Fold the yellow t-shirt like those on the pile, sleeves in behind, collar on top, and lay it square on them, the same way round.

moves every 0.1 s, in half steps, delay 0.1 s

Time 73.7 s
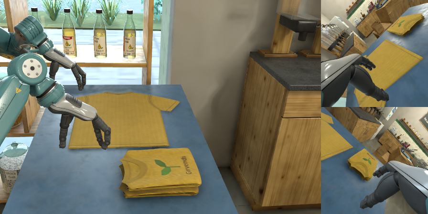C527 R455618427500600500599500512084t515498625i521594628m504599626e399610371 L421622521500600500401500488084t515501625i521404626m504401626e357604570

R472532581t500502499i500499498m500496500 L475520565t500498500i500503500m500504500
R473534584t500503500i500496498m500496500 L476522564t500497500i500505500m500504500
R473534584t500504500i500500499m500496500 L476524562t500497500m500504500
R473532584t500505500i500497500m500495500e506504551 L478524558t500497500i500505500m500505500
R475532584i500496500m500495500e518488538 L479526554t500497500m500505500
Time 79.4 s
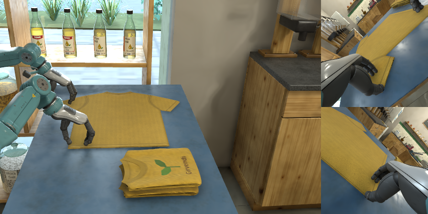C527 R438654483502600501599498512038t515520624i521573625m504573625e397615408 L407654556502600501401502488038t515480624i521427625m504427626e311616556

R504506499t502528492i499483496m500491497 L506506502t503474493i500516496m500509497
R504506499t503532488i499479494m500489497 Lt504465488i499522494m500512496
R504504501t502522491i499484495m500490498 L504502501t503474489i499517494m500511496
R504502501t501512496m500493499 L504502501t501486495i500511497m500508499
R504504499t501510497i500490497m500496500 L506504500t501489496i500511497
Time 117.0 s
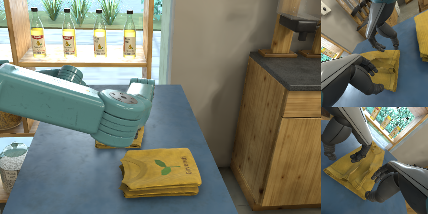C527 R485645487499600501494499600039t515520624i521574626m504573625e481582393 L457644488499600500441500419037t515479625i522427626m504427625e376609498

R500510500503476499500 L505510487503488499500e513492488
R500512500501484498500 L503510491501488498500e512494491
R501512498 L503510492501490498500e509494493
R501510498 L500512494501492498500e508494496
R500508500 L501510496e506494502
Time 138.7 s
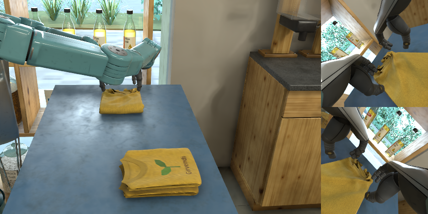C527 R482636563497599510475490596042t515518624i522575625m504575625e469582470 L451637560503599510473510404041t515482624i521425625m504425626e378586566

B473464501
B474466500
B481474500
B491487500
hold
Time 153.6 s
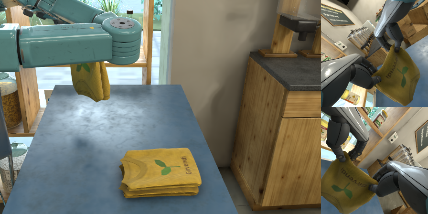C527 R447586522517596521558473577003t515540623i521558625m504557625e478558444 L425586541525596511412528462001t519458623i523441626m504443626e341563578

hold
hold
hold
B500500498
B500498490
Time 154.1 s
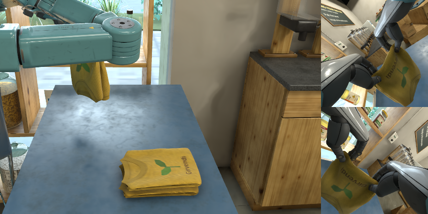C527 R447586522517596521558473577003t515540623i521558625m504557625e478558444 L425586541525596511412528462001t519458623i523441626m504443626e341563578

B499495477
B498492465
B498490454
B497488444
B497486436
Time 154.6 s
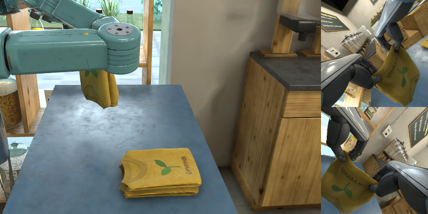C527 R457586507519596519567473569003t515540623i521558625m504557625e479558429 L438586529526596508408528473001t519458623i523441626m504443626e355563576

B496485430
L501500498 B496484427
B496483425
R498500499500502500500 B496484425
B496485428
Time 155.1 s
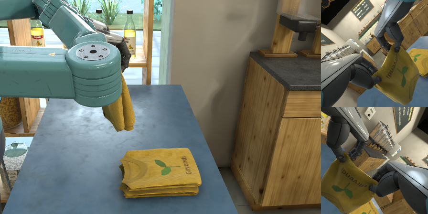C527 R473586469524596513583473548003t514540623i521558625m504557625e472558388 L460586495527596500404527499001t520458623i523441626m504443626e392563563

B496485433
B497486440
B497489449
B498491459
B499494470
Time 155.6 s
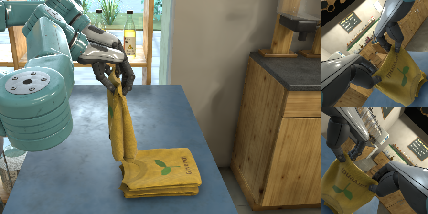C527 R477586433526596507592473527003t514540623i521558625m504557625e457558354 L471586462527596494406527522000t520458622i523441626m504443626e422563543

B499496482
hold
hold
hold
hold
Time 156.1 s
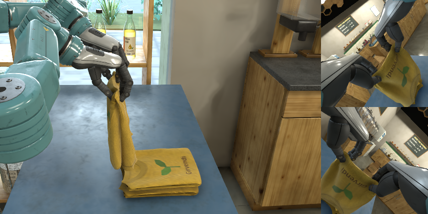C527 R477586427526596506593473523003t514540623i521558625m504557625e452558346 L472586456527596493407527526000t520458622i523441626m504443626e429563537

hold
hold
hold
hold
hold
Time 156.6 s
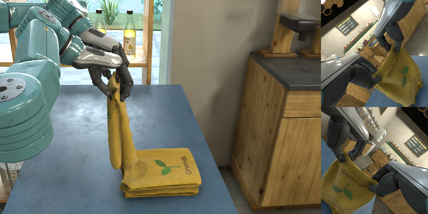C527 R477586427526596506594473523003t514540623i521558625m504557625e452558347 L472586455526596493407527526000t520458622i523441626m504443626e429563537

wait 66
R496502499500498500500 L496500499499500502500
R492502499499496502500 L494502500501498503500
R490502499501496504500 L490502499501498504500
R488504498500498506500 L488502498502498505500
R488506498498498506500 L487502500502498505500
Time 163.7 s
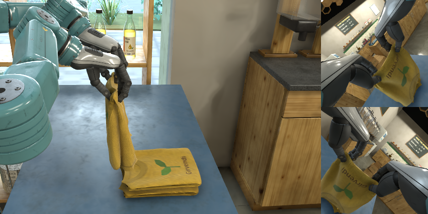C527 R475586427525597507593474525003t514540623i521558625m504557625e452558346 L471586455525597493407526525000t520457622i523441626m504443626e429563536

R485506499498498506500 L485504499502498507500
R483506500498496506500 L484504499502498507500
R481506500497496508500 L484504497502498507500
R482510498497496508500 L484508499502496507500
R482512498497496508500 L484510499502496507500
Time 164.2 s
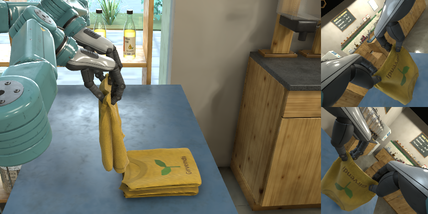C527 R471588426519598505594480528003t514540623i521558625m504557625e452558346 L466587455519598495405520524000t520457622i523441626m504443626e430562535

R482516498497496508500 L482514498502494507500
R481518500497496508500 L482518498502494507500
R483522500497494508500 L484520499502494507500
R485524499497494508500 L485522499502494507500
R494526500498494506500 L494524500500494506500
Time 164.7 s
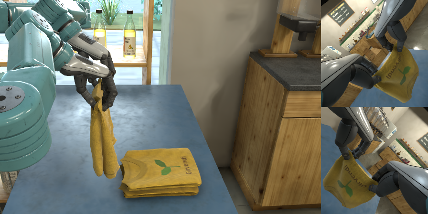C527 R466592426512599504594487532003t514540623i521558625m504557625e452561345 L462591455513599498403513519000t520457622i523441626m504443626e432563532

R504526501499494504500 L503524499501494504500
R515524501499494502500 L512522502501494503500
R521520501499496502500 L520520503501496503500
R527516503499496502500 L528518504
R530514504 L532516505499498502500
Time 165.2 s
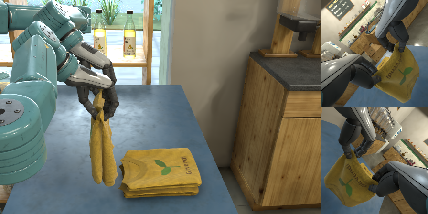C527 R467599426509600503592491537003t514540623i521558625m504557625e451564343 L463597455509600499401509514000t520457622i523441626m504443626e432566531

R533514503499498502500e499500497 L532512505499496502500
R531510502 L531510502
R528508504499498502500 L531508502501498503500
R528508505 L528508504e501494503
R528506505499498502500 L528506505499500502500
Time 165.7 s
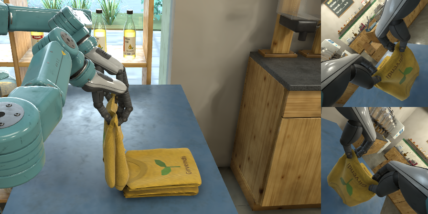C527 R475602427507600502592493539003t514540623i521558625m504557625e451565343 L471601456507600499401507512000t520457622i523441626m504443626e432568531

R527506503499500504500 L528506505499500502500
R527506503 L528506505
R526508505499500502500 L527508503501500503500
R524508504499500502500 L524508504501498503500
R522508503499500504500 L522508503499500502500
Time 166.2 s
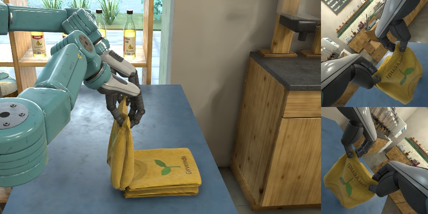C527 R482604428504600502592495540003t514540623i521558625m504557625e451566345 L478602457505600500401505511000t520457622i523441626m504443626e433568531

R522508503 L522510503499500502500
R522508503 L522510503501500503500
R520510503499500502500 L521510501501500503500
R518508502 L518508502499500502500
R516508503 L516508503499500502500
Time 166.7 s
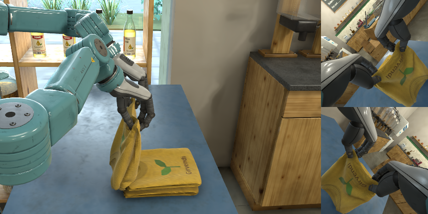C527 R488606429502600501592498540003t514540623i521557625m504557625e452567347 L484605458502600500401502511000t520457622i523441626m504443626e433569529

R514508503499500502500 L516508503
R514508503 L515508501
R512506502 L512508502499500502500
R510506501 L509506503
R508504501 L508504501
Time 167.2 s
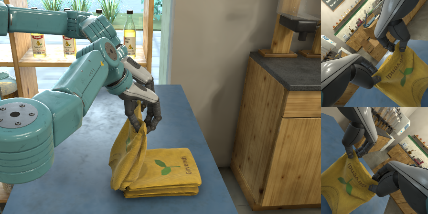C527 R492608430501600500592499540003t514540623i521557625m504557625e452568348 L488607458500600500401500511000t520457622i523441626m504443626e434570528

hold
R502502501499500502500 L502502501502500501500
hold
R500500500
hold
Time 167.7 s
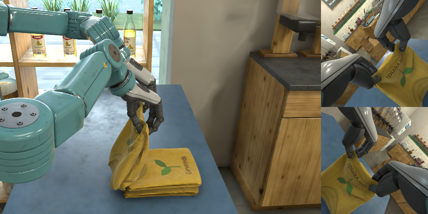C527 R493609430500600500592500540003t514540623i521557625m504557625e453568349 L489608459500600500401500511000t520457622i523441626m504443626e434570528

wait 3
R504500499 L504500499
R508502501 L508502501
R510506501499502502500 L512506502
R512508502e502494507 L514508503499500502500
R514508503499500502500 L514508503
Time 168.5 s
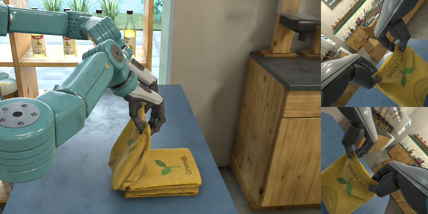C527 R494610430499600500592501540003t514540623i521557625m504557625e453568350 L491608459500600500401500511000t520457622i523441626m504443626e434570527

R516508501 L516510501499500502500
R518514502499500502500 L518514502499500502500
R520514503499500502500 L520514503499500502500
R520514503499500504500 L522514503499500504500
R520516503501500504500 L522516503
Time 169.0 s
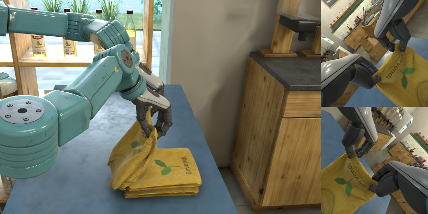C527 R499613431498600499592503540003t514540623i521557625m504557625e453568352 L495611459498600500401498511000t520457622i523441626m504443626e435571526

R522518503501500504500 L522518503501500504500
R524518504 L524520504
R524518504499500504500 L526520505499500504500
R524522504499500504500 L524522504499500504500
R525522502501500504500 L524522504499500504500
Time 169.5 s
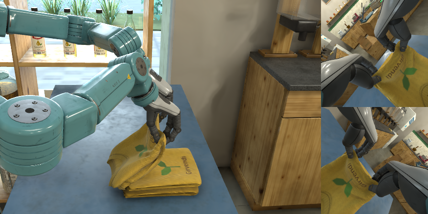C527 R505617432494600499592506540003t514540623i521557625m504557625e454570356 L501616460494600499401494511000t520457622i523441626m504443626e436573522

R524524504500500506500 L524524504501500504500
R524522504 L527524503500500506500
R522522503499500504500 L526524505
R523522502498500506500 L524524504499500504500
R524524504500500506500 L524524504499500504500
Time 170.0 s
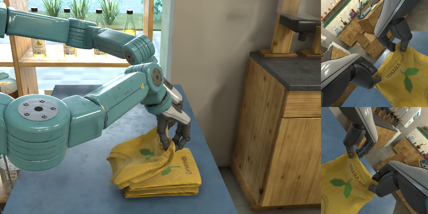C527 R511623433489599498591511540003t514540623i521557625m504557625e454572362 L508623461489599499401489511000t520457622i523441626m504443626e438574517

R522524503501500504500 L524524504499500504500
R520522503499500504500 L522524503501500504500
R520520503499500504500 L521522501501500504500
R520520503501500504500 L520522503501500504500
R520520503 L518520504499500504500
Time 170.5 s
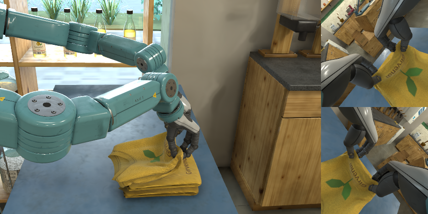C527 R516629434484599498590516540003t514540623i521557625m504557625e455574370 L514629462484599498402485511000t520457622i523441626m504443626e440576511

R518518504499500502500 L516518501499500504500
R516516501499502504500 L516518503
R514514503 L514518503499500502500
R512514502499500502500 L512514502
R510512501 L510512501499500502500
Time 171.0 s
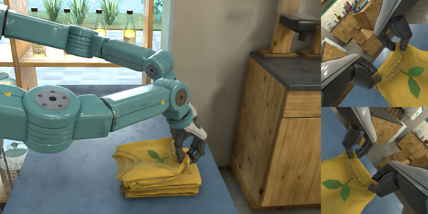C527 R521634434481598498590519539003t514539623i521557625m504557625e454575378 L518634463481598497402481511000t520457622i523441626m504443626e441577504

R508510501 L510510501
R508508501499500502500 L508510501
L504506499502500501500
L502502501
R500500500
